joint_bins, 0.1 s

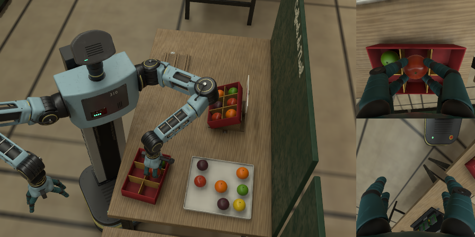R joints -3 119 11 117 -61 83 119, 387 -352 238, 0 0 -100, 0 100 0, 112, tips 19 -66 131, 19 66 131, -19 66 131, -19 -66 131. L joints 101 35 -108 118 -87 75 36, 381 85 88, -1 0 -100, 71 -71 -1, 28, tips 19 22 130, 19 -22 131, -19 -22 130, -19 21 131. Torso joints 699. Base. Camera 1198 -250 1581, -54 30 -79, 47 88 1

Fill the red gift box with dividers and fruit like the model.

128 128 128 128 128 128 128 255 128 128 128 128 128 128 128 128 128 128 128 128 125 127 126 127 124 125 129 29 128 128 128 128 128 128 128 128 128 128 128 128 128 128 128 128
